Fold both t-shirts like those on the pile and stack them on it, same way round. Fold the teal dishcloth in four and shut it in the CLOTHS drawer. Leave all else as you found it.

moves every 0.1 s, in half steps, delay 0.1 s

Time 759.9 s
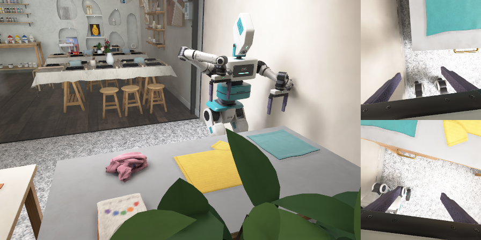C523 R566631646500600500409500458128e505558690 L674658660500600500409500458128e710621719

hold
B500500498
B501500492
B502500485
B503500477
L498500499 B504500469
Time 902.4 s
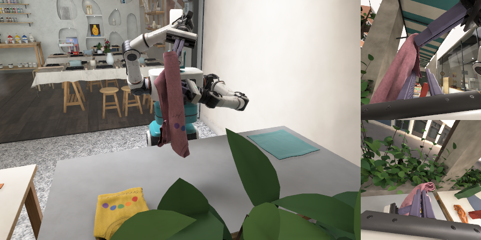C523 R494538487483547414403478507004e438538554 L479556488416455470479476595032e581607565

hold
L500500500500500500496
L495498497
L491498496500500500494
L487498494
L490498493500500500491
L494498494
L498500496500498500491
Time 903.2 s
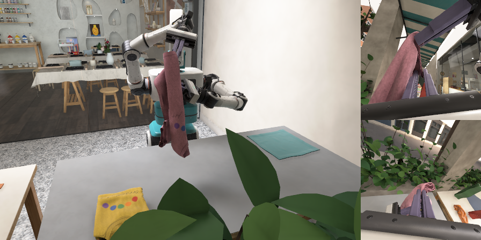C523 R494538487483547414403478507004e438538554 L477556487416455470479476595017e579607563

L501502496
L502502497500500500495
L502500497
L501500496
hold
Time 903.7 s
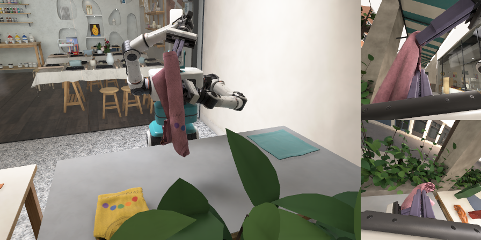C523 R494538487483547414403478507004e438538554 L477556486416455470479476595003e578606563

hold
hold
hold
hold
hold
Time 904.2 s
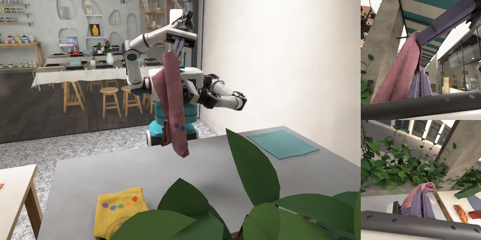C523 R494538487483547414403478507004e438538554 L477556485416455470479476595003e578606563

hold
hold
hold
hold
hold
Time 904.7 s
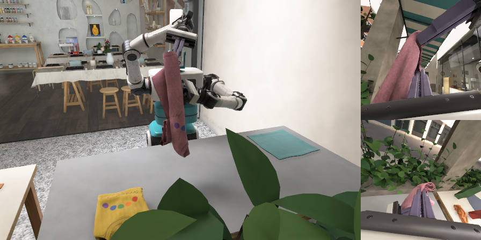C523 R494538487483547414403478507004e438538554 L477556485416455470479476595003e578606563

hold
hold
hold
R500500500500500500536
hold
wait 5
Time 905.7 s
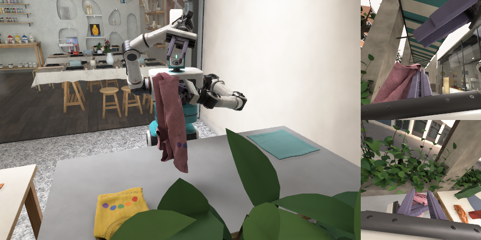C523 R494538487483547414403478507039e438538554 L477556485416455469479476595003e578606563

hold
R501496503
R496486509e498488513
R493476517e495478526
R492472523e495476530 L503500502501494498500
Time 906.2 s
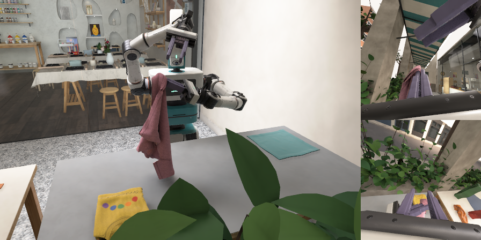C523 R493536488483547414403478507040e437535557 L477556485416455470479476595003e578606563

R492474523 L508502505501486496500
R490476522 L513500506501484496500
R490480522 L513500506501484498500
R488484521 L513502506501484496500
R488490521500498500500 L514500507501482496500
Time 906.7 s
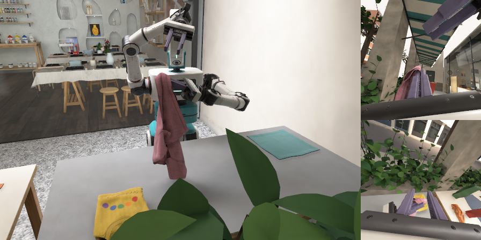C523 R491530494483547414403478507040e436532561 L479556486419458460467476591003e583608566

R487496523499492497500 L517498507502480497500
R483502522499486494500 L517500507502480497500
R475510517500480493500 L517500507501478496500
R465518513498476492503 L519500508502478494500
R452526511498476492500e396532491 L522500507502478494500
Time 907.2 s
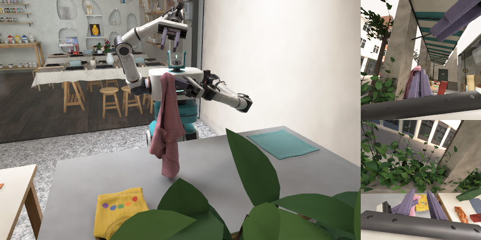C523 R486530500494547412402481497040e424533561 L484556488427462444449476583003e588612569

R444530509499476490500e391544495 L523498508502476494500
R439536505499476490500e391560495 L526500508502476494500
R435542505499476490500e390572500 L529500507502474494500e513494506
R434546502498476492500e392582508 L531498508501474496500e509492504
R434550502500474493500 L529498510502476494500e509486504
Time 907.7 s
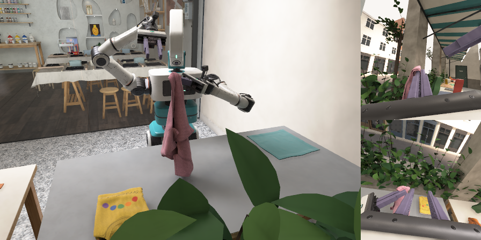C523 R471539502519544412404490474043e393548559 L491557491439467428430478568003e592611571

R440550501501474491500 L528498509508484488500
R448550499499476490500 L527500510514492485500
R461550501498476492503 L528498511518496483500
R474550502498474492500 L531496511520498480500
R487548501498476492500 L533494512520500480500
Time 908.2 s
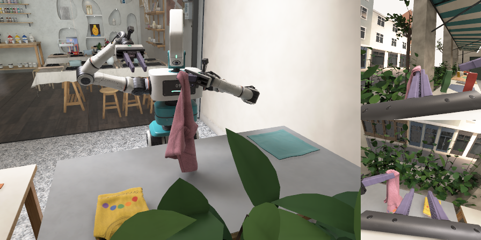C523 R456553502543540419413497452043e369574567 L499556494447480418420481556003e599599575

R499546502499476494500 L533490512520502480500
R506546502499478497500 L536488511520500480500
R506548502498480496500 L537484513520500480500
R508548503498478496500 L536482511519500482500
R511548502498478496500 L534480513519500482500
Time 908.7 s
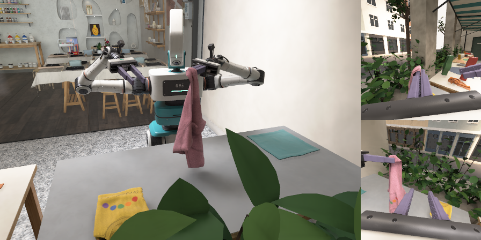C523 R455568503564535431427500432046e360591580 L510552497446509416416487553003e608572589

R512548500498480496500 L536480514519500482500e499452528
R512550500499480497503 L536478514518500483500e496460521
R513550502499482497500 L536478511518500483500e491468511
R517548499498482496500 L534478510517500482500e487472506
R520548499497482498500 L534478510515500484500e483472503
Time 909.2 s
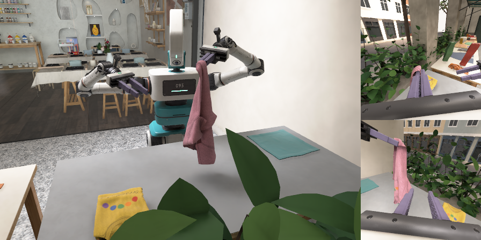C523 R459582503577531444441501419049e358596586 L520546501449532420415492551003e606562594

R521548497497482498500 L536476511514500485500
R523546498499484497500 L534476510514500485500
R526546498499484497500 L532476509514500485500
R528544497497484498500 L531478508513500487500
R530544498497486498500 L531478508512498489500
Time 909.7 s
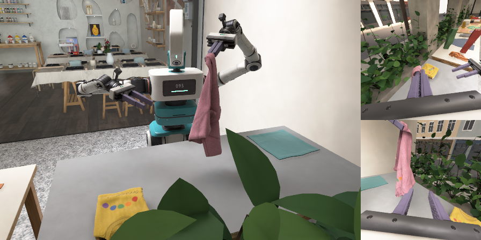C523 R465593503585528456454501411049e358596585 L529541503454548426414497551003e602556594

R530542498498486499500 L531480508510498488500
R528536497498488499500 L524482506509500489500
R517522497 L514490504
R504506501500498500500
hold
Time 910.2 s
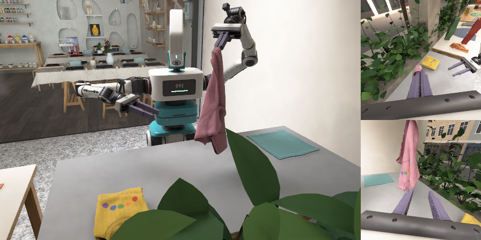C523 R472603502590526466465500407049e360596579 L536536505458559431414500551003e596550593

hold
hold
hold
R500500500
hold
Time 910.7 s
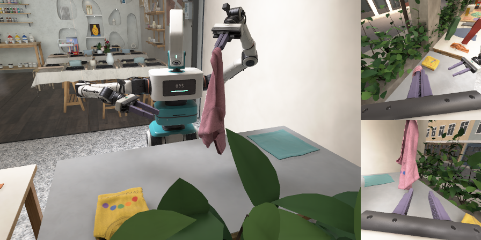C523 R472603502590526466465500406049e360596579 L536536505459559430414500551003e596550593

hold
hold
hold
hold
hold
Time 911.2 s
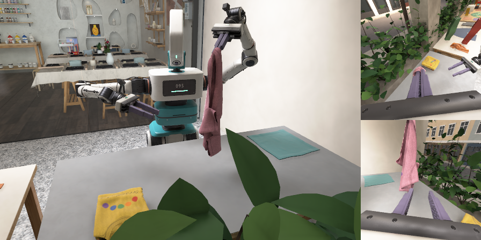C523 R472603502590526466465500406049e360596579 L536536505459559430414500551003e596550593

hold
hold
hold
hold
hold
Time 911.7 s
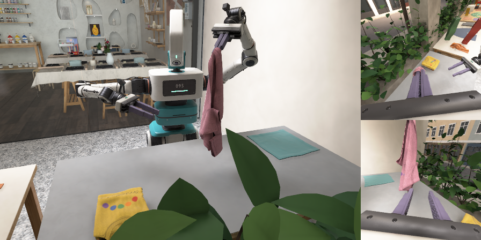C523 R472603502590526466465500406049e360596579 L536536505459559430414500551003e596550593

hold
hold
hold
hold
hold
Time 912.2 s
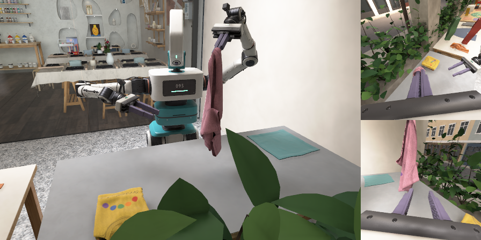C523 R472603502590526466465500406049e360596579 L536536505459559430414500551003e596550593

hold
hold
hold
hold
hold
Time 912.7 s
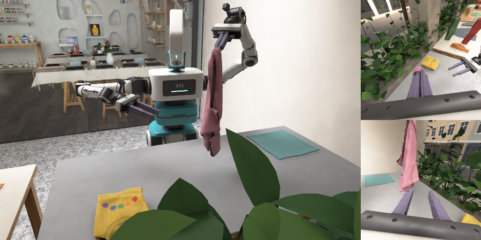C523 R472603502590526466465500406049e360596579 L536536505459559430414500551003e596550593

hold
hold
hold
hold
hold
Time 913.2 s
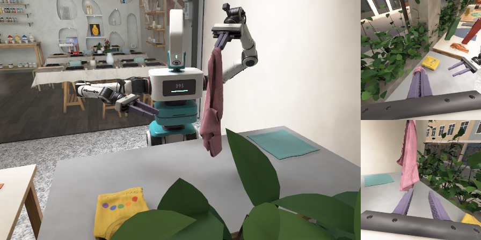C523 R472603502590526466465500406049e360596579 L536536505459559430414500551003e596550593

hold
hold
hold
hold
hold
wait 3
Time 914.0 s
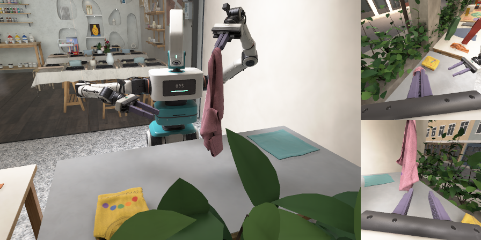C523 R472603502590526466465500406049e360596579 L536536505459559430414500551003e596550593

hold
hold
hold
hold
hold
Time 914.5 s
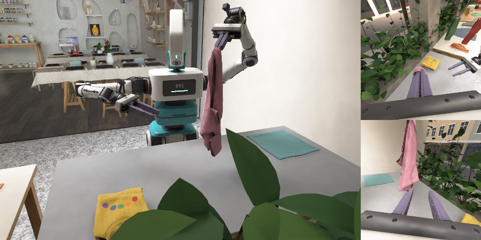C523 R472603502590526466465500406049e360596579 L536536505459559430414500551003e596550593

hold
hold
hold
hold
hold
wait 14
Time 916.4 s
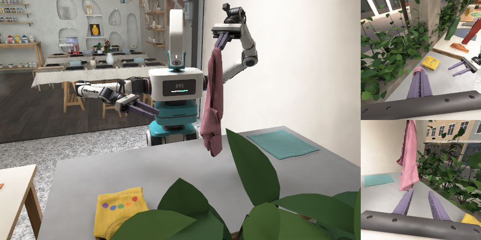C523 R472603502590526466465500406049e360596579 L536536505459559430414500551003e596550593

hold
hold
R503500499 L499500497500498500500
R506500499 L501500496
R510498499 L500500493498496499500
R514496500499502497500 L500500488498496499500
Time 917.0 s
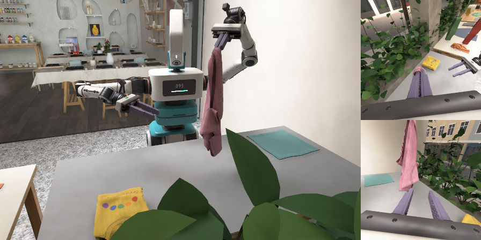C523 R473603502590526466465500406049e360595579 L536536505459559430413500550003e596550593

R520494499 L500500486500494500500
R524496497498502499500 L500502481500492500500
R528494497498504499500 L500502478500490500500
R533492498499504497500 L501502477500490500500
R535492494499504497500e514484476 L500502474498488499500
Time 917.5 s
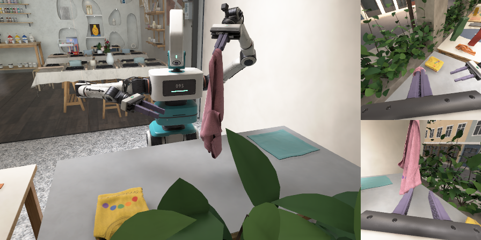C523 R479602501590524463462500407049e361594575 L536536500465559427410500544003e593549591

R538492494499506497500e512482474 L500504471498488499500
R541490496498506496500e516478472 L501504469500488500500
R543492497498506496500e516474472 L501504469500488500500
R542490494498506496500e520472470 L501504469500486500500
R541490496499506497500 L501504469500486500500
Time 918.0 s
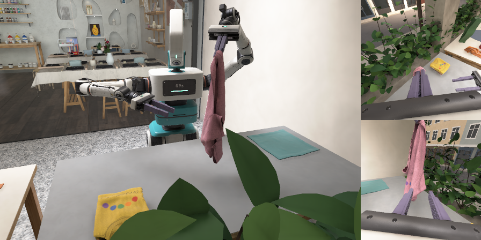C523 R491599500589521458458499409049e366589567 L536538491473559424406500533003e588547589

R541490496499504497500 L501502469498486499500
R540490498498504496500 L500502471497488501500e479490491
R537492495498506496500 L500504471499488502500e478490493
R536490493499506497500 L501504472500488500500
R535490494499506497500 L500502474498488499500
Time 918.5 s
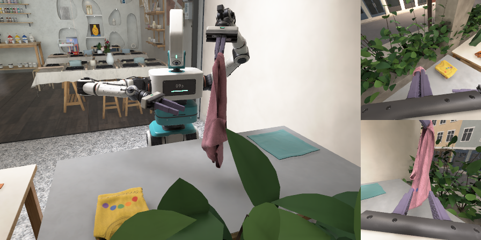C523 R503597499587518454453499412049e374587555 L536539482484559421402500520003e580545585

R534492496498504496500 L502502475498488499500
R528494497498504496500 L501502477500490500500
R525494495499504497500 L499502480500492500500
R521494497499502497500 L500502486500492500500
R517494499499502497500 L500502488
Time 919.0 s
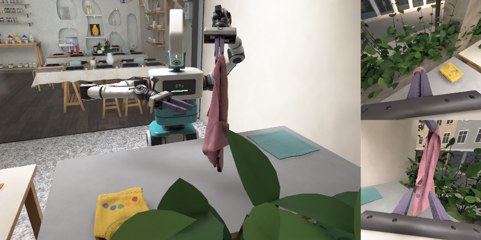C523 R511595498586515451450500413049e379590549 L536539477490559420401500512003e574545583

R512496500 L501500491498496499500
R507498500 L502500494
R503500499
hold
hold
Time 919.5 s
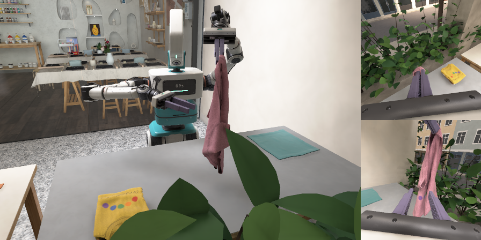C523 R513594498586514450450500414049e382591547 L536540475493559419400501509003e572545582

hold
hold
L500500500
hold
hold
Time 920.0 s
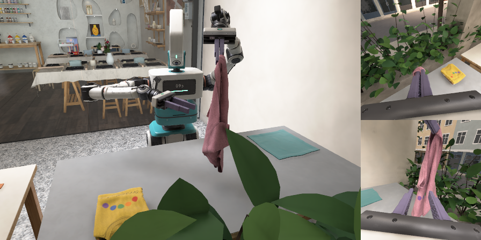C523 R513594498586514450450500414049e382591547 L536540475493559419400501510003e572545582

hold
hold
hold
hold
hold
hold
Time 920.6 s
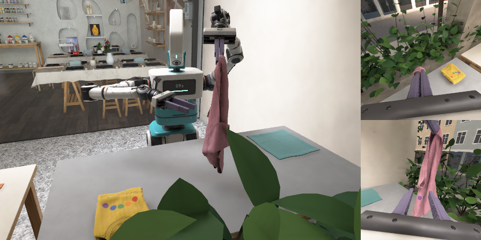C523 R513594498586514450450500414049e382591547 L536540475493559419400501510003e572545582

hold
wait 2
R504502498
R509502497
R515502491
R522504485500502500497
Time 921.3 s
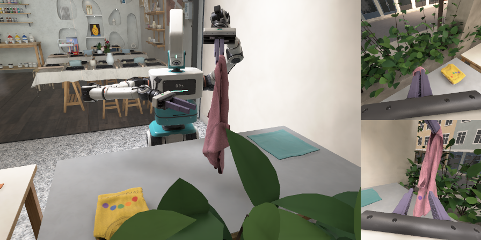C523 R514594497586514450450500413049e383591546 L536540475493559419400501510003e572545582

R525504483
R527502482
R524504482
R522504485500500500496
R517502489
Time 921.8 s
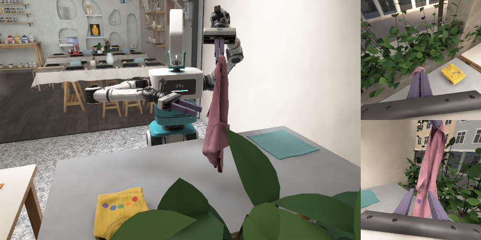C523 R521596493585514450449500414046e389592541 L536540475493559419400501509003e572545582

R510502492
R505500496
hold
hold
hold
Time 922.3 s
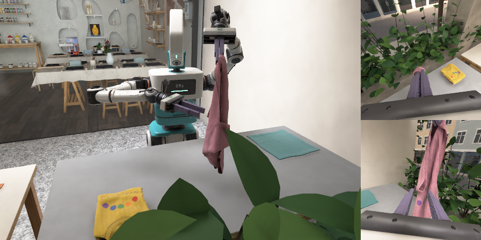C523 R523596491585514450449500414045e392592539 L536540475493559419400501510003e572545582

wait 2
R503502499
R505502496500500500497
R512502493
R517502489
R520502487
R523502487500500500494
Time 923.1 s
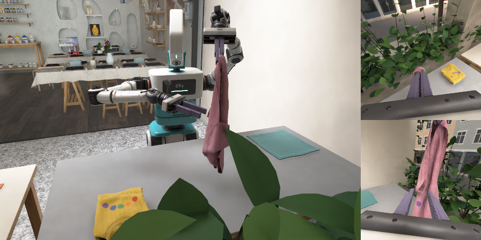C523 R526596489585514450449500414041e396593537 L536540475493559419400501509003e572545582

R526502486
R524502485
R520502487
R517502489
R513500492
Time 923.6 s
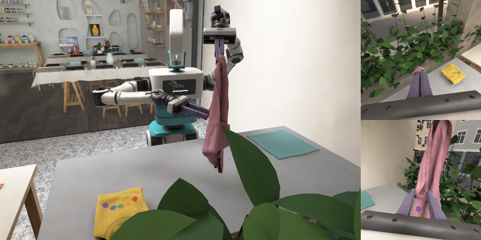C523 R533597485585514450449500414038e402593534 L536540475493559419400501509003e572545582

R509500494
hold
hold
hold
R506500499500500500489
R511502498500500500480
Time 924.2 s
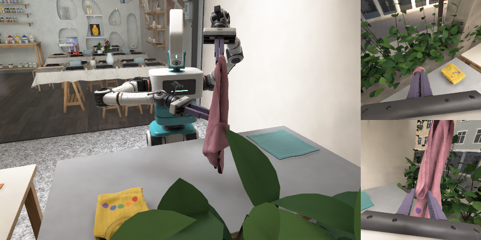C523 R534597484585514450449500414038e404593533 L536540475493559419400501510003e572545582

hold
R503500499
hold
hold
hold
